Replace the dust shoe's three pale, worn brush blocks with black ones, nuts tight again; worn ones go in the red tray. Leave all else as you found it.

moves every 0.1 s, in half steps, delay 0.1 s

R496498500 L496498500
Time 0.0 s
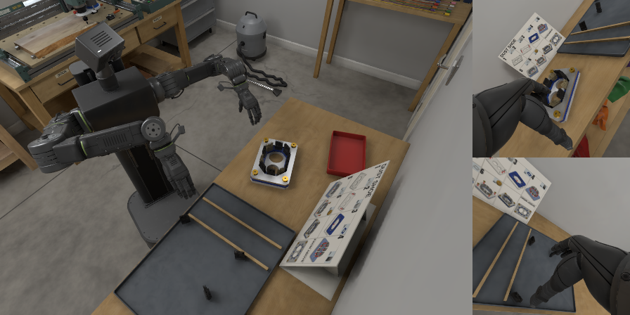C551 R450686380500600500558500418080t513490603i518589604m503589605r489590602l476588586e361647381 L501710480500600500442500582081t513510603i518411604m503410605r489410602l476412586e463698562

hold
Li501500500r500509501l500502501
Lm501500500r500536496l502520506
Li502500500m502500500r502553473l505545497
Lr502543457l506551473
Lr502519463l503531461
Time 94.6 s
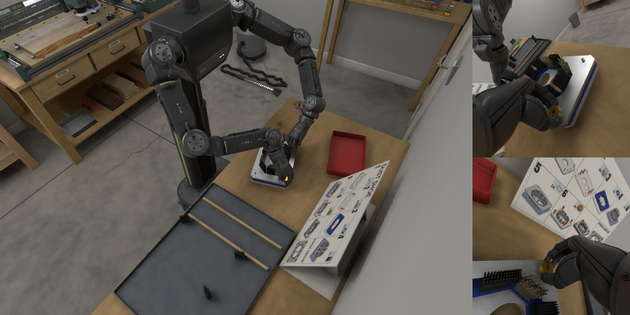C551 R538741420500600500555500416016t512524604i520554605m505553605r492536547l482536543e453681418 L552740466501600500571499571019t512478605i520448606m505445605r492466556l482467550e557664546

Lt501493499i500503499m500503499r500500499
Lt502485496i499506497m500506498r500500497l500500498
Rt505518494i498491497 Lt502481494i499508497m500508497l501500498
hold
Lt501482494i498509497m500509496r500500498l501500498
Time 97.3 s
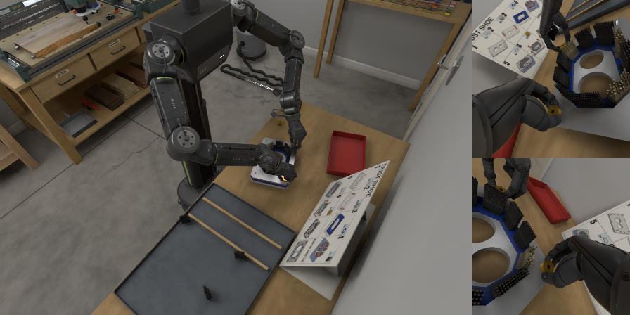C551 R538741420500600500598500518016t512526604i520555605m505554605r492536547l482536543e450663403 L552741465501600501457499590016t512476604i520449605m506445605r492465548l482466543e551675558

R498498502500436500500i498489496 L500500504498428498500
R498498502500434500500 L500500504498428498500
R498498504500434498500 L500500504498428498500
R498498504502434498500 L500500504500436498500
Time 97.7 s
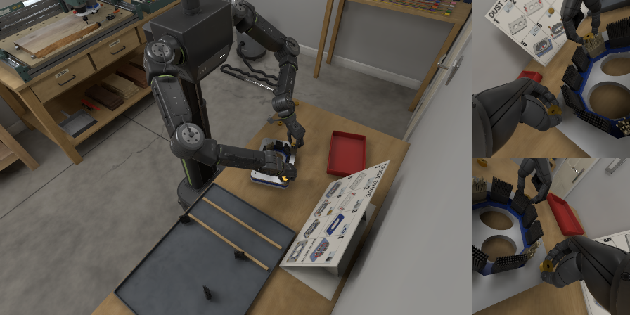C551 R538741419499600500587501549016t514526604i520556605m505553605r492536547l482536543e454664405 L552740465501600501427500568016t513475604i521449605m505445605r491464547l482465543e546681555

R498498504502434498500 L498500504500448498500
R498498504500442500500 L498500504500466498500
R496498504500452500500 L498500504500480498500
R496496504500468500500t501514495i499489497m500494498
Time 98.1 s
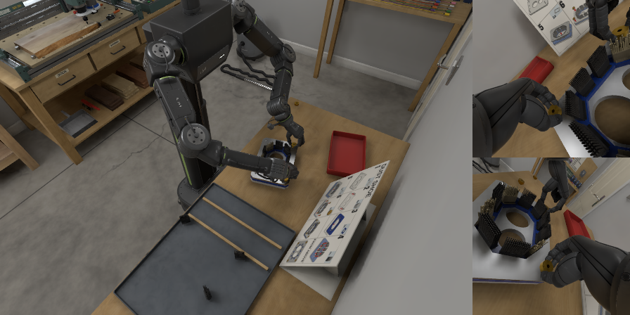C551 R538741419500600500566500575016t514526604i520556605m505553605r492536547l482536543e459666409 L553740465501600501411501546016t513475604i521449605m505445605r491464547l482465543e543685551

hold
Rt501515495i499488497
hold
R496498502498498500500m500493497
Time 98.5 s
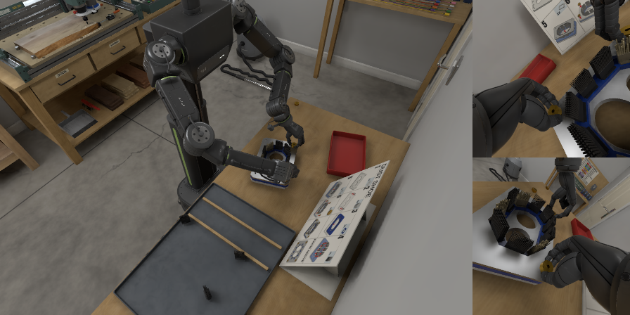C551 R538741420500600501558499582016t513526604i520555605m505553605r492536547l482536543e460667410 L553741465501600501410501544016t514475604i521449605m505446605r491464547l482465543e542685551

hold
hold
Rt502513496i498490497m500494498 Lt500485496i498507498m500509497
R496496502500502500500t501506499i499496499m500498499 L498500504500502500500t500494499i499503500m500504499
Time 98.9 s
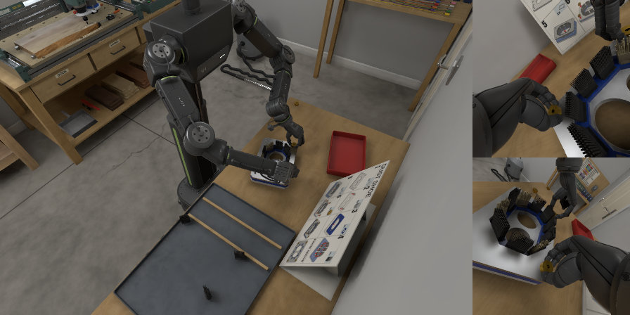C551 R538741420500600500557500582016t512526604i520555605m505554605r492536547l482536543e460667410 L553740465501600501410501544016t513475604i520448605m505445605r491464547l482465543e542685551

R496492502500506500500t500499500i500501500m500501500e500490494 L498494504500506500500t500501500i500499500m500499500
R496484502500514500500t500499500m500501500 L498486504500514500500
R498476502500526500500t500499500i500502500m500501500 L498478504500526500500t500502499i500499499m500499499e522476514
R498472502500542500500t500498500i500502500m500502500 L498474502500544500500t500502500i500499500m500498500
R498474502498566502500t500496500i500504500m500504500 L498476502502574502500t500504500i500497500m500496500
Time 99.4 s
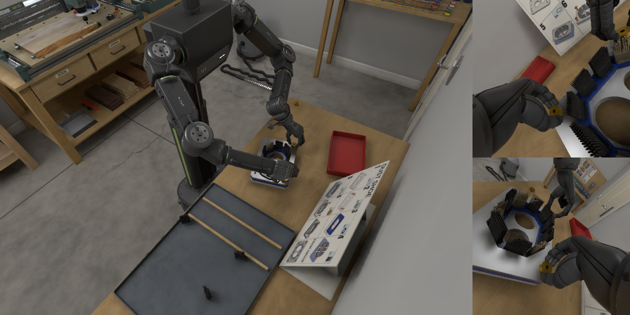C551 R538739420500600500564500577020t512524604i520558606m505556605r492536547l482536543e457664407 L552739466502600501414501551020t514477604i521446605m505444605r491464547l482465543e545683553

R496480500498588502500t500494500m500505500r500500501l500499501 L500480502502604502500i500494500m500497500r500500501l500501502
R496486504500600500500r500498505l500499503 L502484502502622502500t499502500r500501503l500501503e559420539
R496488506502602498500r500499504l500499504e470474477 L502488504500628502500i499497500r501503504l501502505
R498488510504600496500t501499500r500498504l500499503e468504491 L502490504500626502500r500501505l500501503
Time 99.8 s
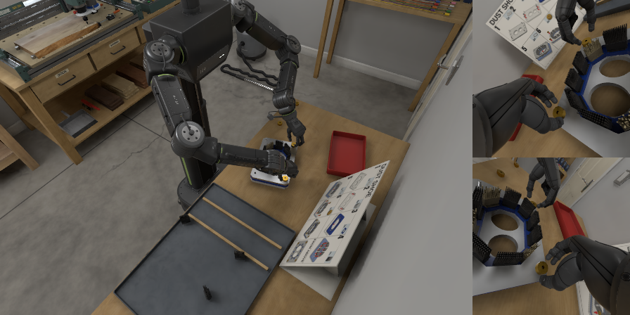C551 R538736419498600498591503542030t512518604i520561606m505561605r492535550l481534545e452658402 L552736466502600502452499587028t513481604i521441605m505440605r491465549l481466545e553672559

R500490510504598494500r500499504l501498503e472538507 L504494504498622504500r500500504l500500502
R502492504500598494500r500500504l501499503e478552516 L506494502498616504500r500500502l500500501e541416459
R502494500498602496500r500500503l501499503e490560526 L508494498496600502500r500500502l501500501
R502498498498612496500 L508492496496568502500r500500502l500500501
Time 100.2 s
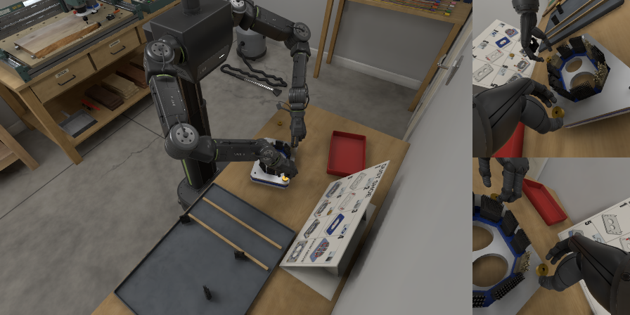C551 R538735420498600500600502492031t513518604i520561606m505561605r492534555l482533549e448664403 L552736467501600503515497599028t513481604i520440605m505440605r492466553l482467548e560660555

R502502498498620496500l500500501 L504496498498552500500l500500501
R500508498498622498500e539560555 L502502500500566502500l500500501
R498512500498616498500e551552559 L498508500500590502500
R498518500498586500500 L496516500498582502500
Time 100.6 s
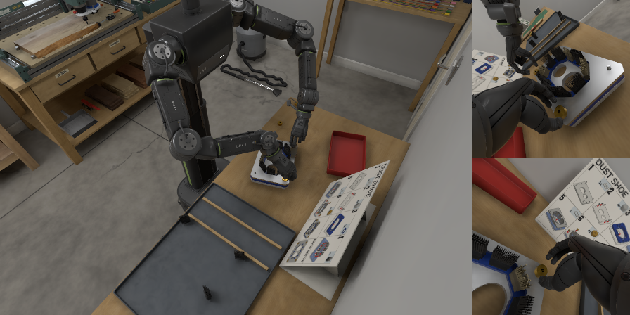C551 R538736420500600501577501436031t513518604i520561606m505561605r492533556l482533550e452673410 L553736466502600502548497588028t513481604i520440605m505440605r492466555l482467549e559660550

R496524500498552500500 L496520498498556502500
R496526502 L496522500
R496520502t500502500i499496500m500497500 L496516500t500499500i500503500m500502500l501501501
Rt500505500i499494500m500494500 L496510500500502500500t500496500i500505500m500505500
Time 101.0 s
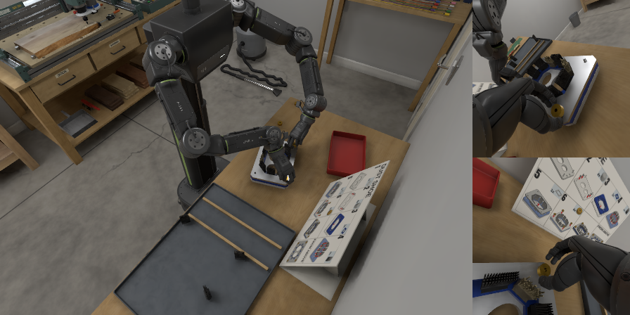C551 R538739420500600500555500417031t513518604i520561606m505561605r492533556l482533550e455677414 L553740466501600501572498570028t513481604i520440605m505440605r492466555l482467549e557663545

Ri500494500 Li500505500m500505500
Rt500505500i500494500m500494500 Lt500496500i500506500m500505500
R498500500500498500500t500504500i500494500m500494500 L498500500t500497500i500502500m500505500
R498500500500488500500t500502499i500497499m500498499 L498500500500488500500t500496499i500503499m500502499
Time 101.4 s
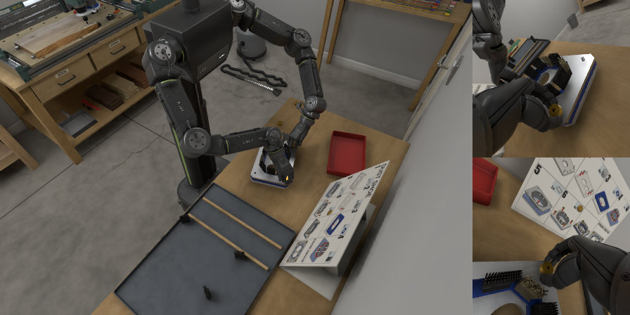C551 R538741420500600500555500416020t513522605i520555606m505555606r492533556l482533550e455677415 L553740466501600501572498569020t513478604i520445606m505445606r492466555l482467550e557664545

R498500502500472500500t500509498i499495498m500496498r500500499l500500499 L498500502500472500500t501489497i499506498m500504498r500500498l500500498
R498500502500446500500t501516495i499493497m499493496r500500497l500500498 L498500502500446498500t502482494i499509497m500507496
R496500502500422500500t501518494i499491497m499492496l501500498e469468461 L498500502500424498500t502483495r500500497l501500498
R496498500500404500500t501518494i499491497m500491497r500500497l501500498 L498500502498406498500t502483495i498510497m499509497l501500498
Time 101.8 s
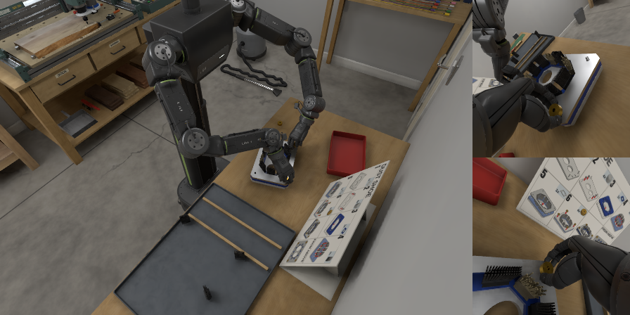C551 R538741420500600500568500427017t513524604i520553605m505553605r492534554l482533549e452675412 L553741466502600502560498580017t512476604i520446605m505446605r492466554l482467548e558663548

R496498500500396500500m500491497l501500498 L496500502496398498500t503484495m499508497r500500498
R498498500500392500500i498490497r500500498l500500498 L494498502496396500500r500500498l500500498
R498500502502392500500t500516495r500500498l500500498 L494498502494396500500
R498498502502398498500e523424468 L496498500494400500500r500500498l500500498
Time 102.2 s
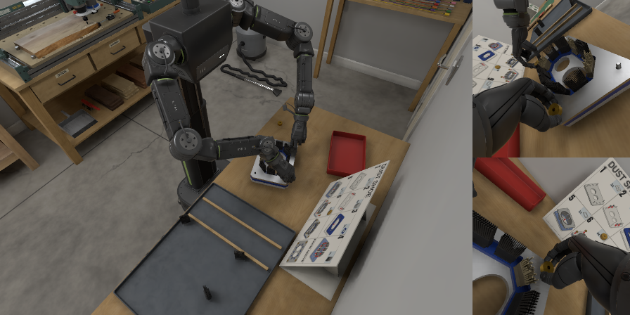C551 R538741420499600500596501473016t514525604i520553605m505554605r492533551l483533546e449667405 L553741466502600503511497599017t512475604i520446605m505446605r492467551l483467546e558663555

R496498502502406498500t500516495r500500498l500501498 L498498500494404498500
R496498498500414498500 L500498500494410496500r500500498l500499498
R498498494500418498500 L500498500496414496500
R500498494500420498500t503516495i498492498m500490496r499501499l500501499 L498498500498416496500
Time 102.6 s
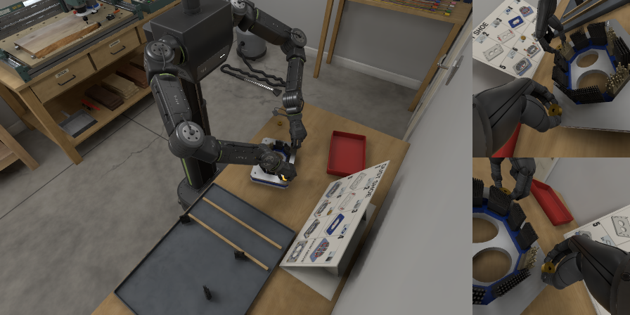C551 R538741421499600500597501524016t512525604i520552605m505554605r492533549l482534544e455656402 L553741466501600502463499593017t511476604i520446605m505447605r492467549l482467544e552674558

R500498496500414498500 L498498500498412498500t504483495r500499499l500499499
R498498498502406498500 L498498500498406498500
R498498500504412498500t498516495i499489497r500501499l500501499 L498498500498412498500
R498498502504428498500 L498500500500430496500
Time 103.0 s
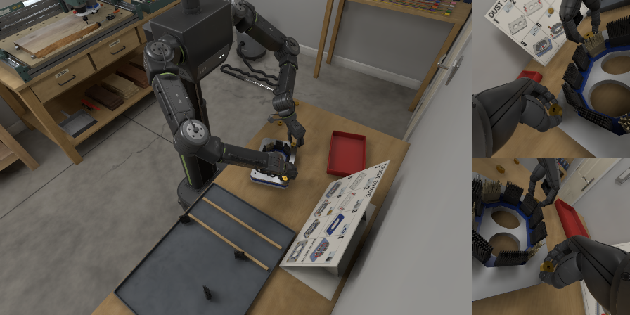C551 R538741420499600498577502564016t516525604i520554606m505553605r491534548l482535543e458662406 L553741466500600501425500566017t512476604i520446605m505447605r492466548l482466543e546682554

R498498502504452498500 L498500500500452498500r500499499l500499500
hold
Rt497516495r500501499
hold
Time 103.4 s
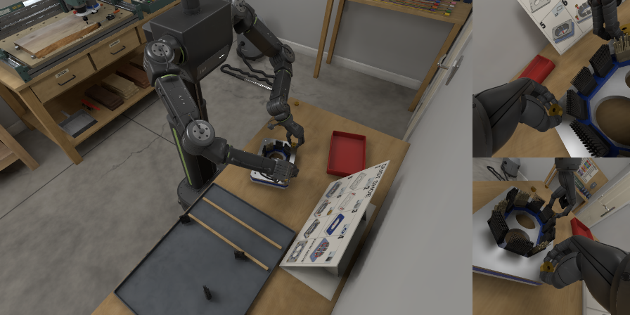C551 R538741420500600500558500581016t515524604i521553606m505553605r492535547l482535543e461664409 L553741466501600500411500545017t512476604i520446605m505447605r492465547l482465543e542685551

Lt504483495m500507498r499499500
hold
Rt498516495i498491497m500492497 Lt504484495m500506498
Rt499508498i499496499m500496499 Lt502492498i499505499m500503499
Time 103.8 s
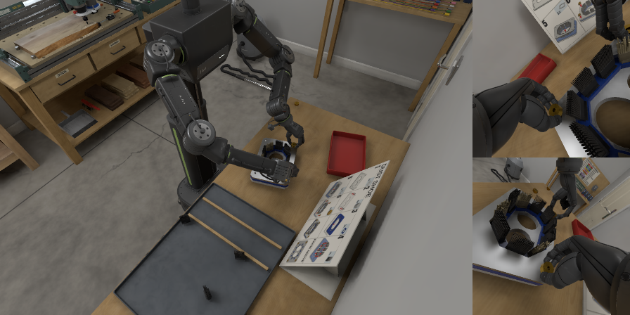C551 R538741420500600500557500582016t514524604i521552606m505554605r492536547l482535543e461664409 L553741466501600501410501544017t512476604i520446605m505447605r491464547l482465543e542685551

Rt501500500i500501500m499500500 Lt499500500i500499500m500500499r501501500
R498494500500504500500t500499500m500501500 L498494500500504500500t500501500m500499500
R498488500500510500500t500498500i500501500m500501500 L498488500500510500500t500501500i500498500m500498500e512488502
R498480500500522500500t499498500i500502500m500502500 L498480500500522500500t500502500i500498500m500498500
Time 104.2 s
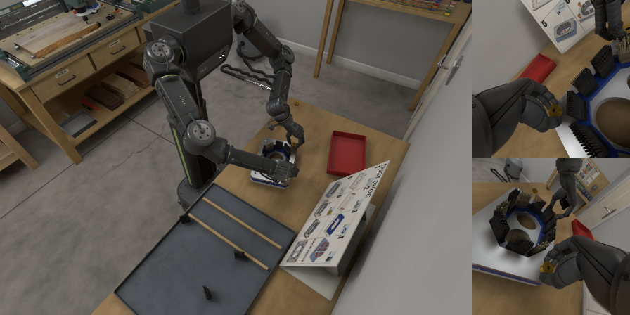C551 R538740420500600500559500581020t514522605i521555606m505556606r492536547l482535543e461664409 L553740466501600501411500546021t511478604i520444606m504445605r492465547l482465543e543685551

R498474502500534500500t500497500i500503500m500503500e476474474 L498474502500534500500t501503500i500497500m500497500
R496474502500550500500t499495500i499508499m500505499r500498502l500499501e469466469 L498476502502550500500t501503500
R498480502500566500500t499497500i499506499r500498505l500498504 L498480502502566500500t501501500i500497500m500497500r499500502l500502502
R498486502500578500500t499498500r500499504l500499503 L498486502500576500500r500501503l500501503
